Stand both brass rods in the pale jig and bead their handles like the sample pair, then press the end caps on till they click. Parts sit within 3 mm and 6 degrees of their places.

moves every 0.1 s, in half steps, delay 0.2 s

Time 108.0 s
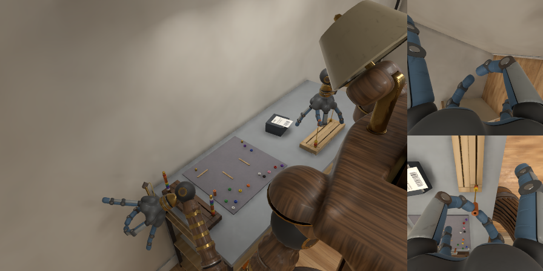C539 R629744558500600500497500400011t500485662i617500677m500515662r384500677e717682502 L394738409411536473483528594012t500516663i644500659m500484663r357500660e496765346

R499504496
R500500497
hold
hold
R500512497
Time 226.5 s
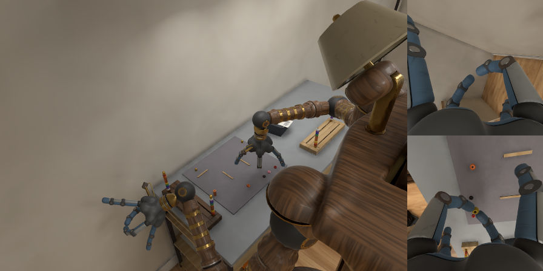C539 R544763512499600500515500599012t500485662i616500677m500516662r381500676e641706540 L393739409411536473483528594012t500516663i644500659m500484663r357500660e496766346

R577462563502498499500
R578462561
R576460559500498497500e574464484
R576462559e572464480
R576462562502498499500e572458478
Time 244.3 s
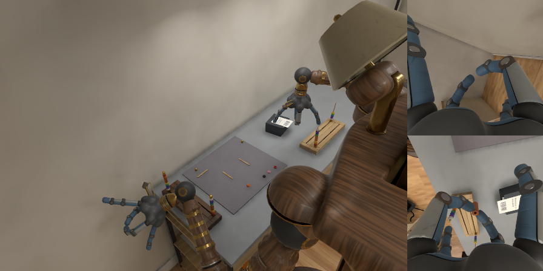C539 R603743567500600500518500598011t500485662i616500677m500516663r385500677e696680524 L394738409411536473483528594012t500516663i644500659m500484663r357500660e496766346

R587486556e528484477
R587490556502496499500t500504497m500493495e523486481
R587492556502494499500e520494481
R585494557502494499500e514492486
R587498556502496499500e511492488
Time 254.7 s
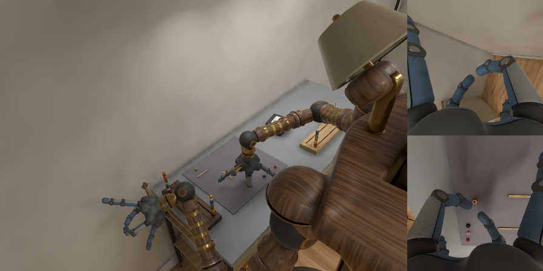C539 R526782497500600500500500600024t500478663i646500657m500521662r354500658e621711539 L393739408411536473483528594012t500516663i644500659m500484663r357500660e496766346

R502498499
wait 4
R502510499
R502524499
R503538497
R503544497
R503536497
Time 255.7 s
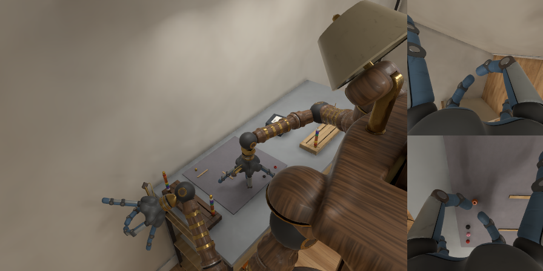C539 R526785497500600500500500600024t500478663i646500657m500521662r354500658e621712538 L393739408411536473483528594012t500516663i644500659m500484663r357500660e496766346

R503524500e499504498
R502512499
hold
hold
Rt500505500m500496500
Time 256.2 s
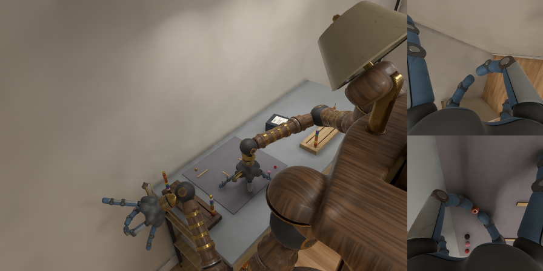C539 R526793497500600500500500600023t500478663i646500657m500521662r354500658e622715537 L393739408411536473483528594012t500516663i644500659m500484663r357500660e496766346

hold
Rm500496500
Rt500504500m500496500
Rt500502500m500499500
Rt500501499i499500501m500498498r501500501
Rt500502497i496500504m500495496r505500504
Rt500504497i492500506m500493495r507500506
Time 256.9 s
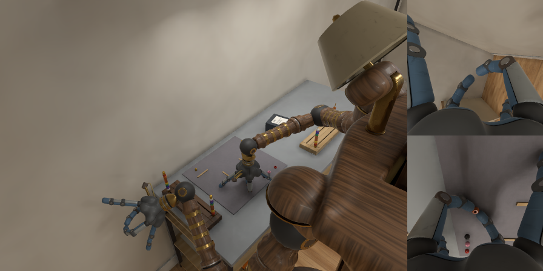C539 R526793497500600500500500600014t500484663i646500657m500517663r354500658e622715537 L393739408411536473483528594012t500516663i644500659m500484663r357500660e496766346

Ri492500506r508500506
Ri492500506r508500506
R502488499i492500506r508500506
R502470499i492500505r508500505
R507446502i492500505r508500505
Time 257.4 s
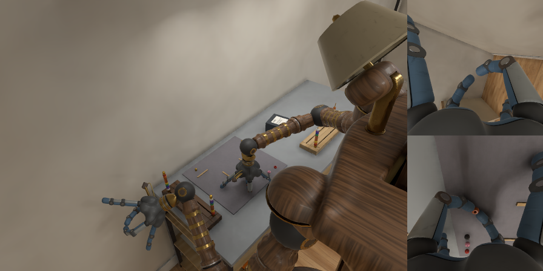C539 R526793497500600500500500600012t500485662i638500663m500516661r363500665e622715537 L393739408411536473483528594012t500516663i644500659m500484663r357500660e496766346

R516422510i492500505r508500505e510464518
R533420525i492500505r508500505e530456522
R555434543t500504497i492500504r509500505e561460518
R571448556i492500504r507500504e581466511
R576456562i493500504r505500502e590466507
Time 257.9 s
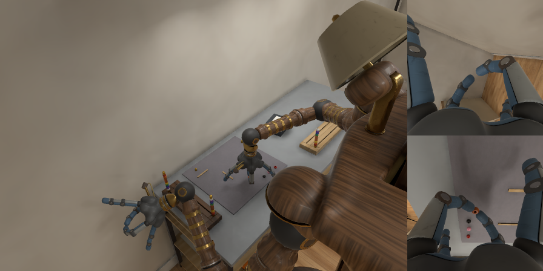C539 R530778500500600500500500600012t500485662i626500672m500516661r375500672e626708540 L393739408411536473483528594012t500516663i644500659m500484663r357500660e496766346

R578460561r504500502e591466501
R578460561e590464497
R575460560e586466492
R575460560e582466487
R576460559502502499500e580462484
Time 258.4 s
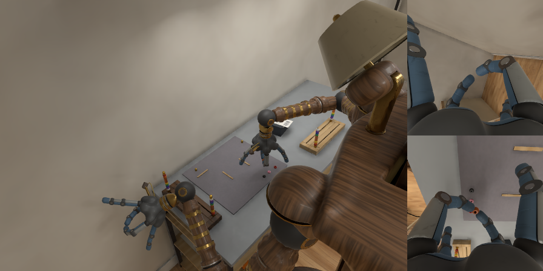C539 R550765516499600500500500600012t500485662i617500677m500516661r383500677e652698541 L393739409411536473483528594012t500516663i644500659m500484663r357500660e496766346

R576460559e577462481
R576458559e574464476
R576460559e571466473
R575460560e565464473
R574460559499502498500
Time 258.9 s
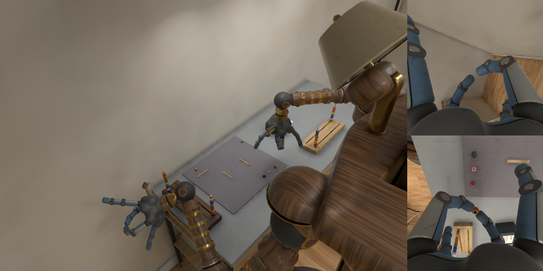C539 R572754533499600500501500600012t500485662i616500677m500516661r384500677e676689535 L393738409411536473483528594012t500516663i644500659m500484663r357500660e496766346

R575462560
R578472561
R580482561e546480468
R582492562e542482469
R580498564e537490470
